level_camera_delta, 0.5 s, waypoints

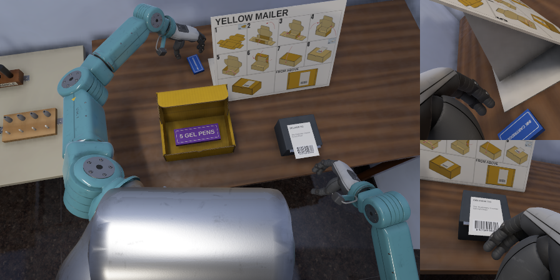R 310 822 174, -44 90 -1, 27 15 95, 48, tips 15 15 125, 21 79 125, 4 78 125. L -64 864 634, 0 100 0, -92 0 -39, 64, tips 15 -8 124, 21 -87 126, 4 -86 125. Base. Camera 1736, 1 94 34, 100 -1 0

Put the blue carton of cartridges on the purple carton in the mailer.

R500500500500500500501t500500500i500500500m500500500 L508527504500500500494t500496500i500502500m500501500 B500500500
